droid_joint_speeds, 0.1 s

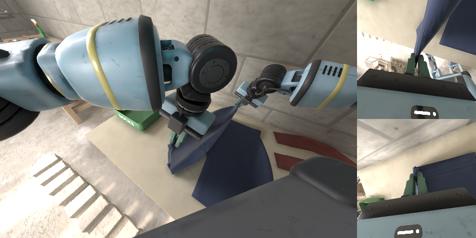R joints 134 74 -115 107 -111 64 -84, 548 -453 148, 46 -13 -88, -76 -57 -32, 7. L joints 132 -6 -88 91 106 -104 47, 368 -73 245, 4 24 -97, -78 -60 -18, 9. Torso joints 413. Base. Head -17 46. Camera 187 -24 521, 67 -21 -72, -30 -96 0

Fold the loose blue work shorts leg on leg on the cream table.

[-0.03, 0.27, 0.00, 0.17, -0.16, -0.09, -0.03, 0.93, 0.09, -0.22, 0.03, 0.01, 0.02, -0.02, 0.26, 0.95, 0.000, 0.000, 0.000, 0.00, 0.00, 0.00]
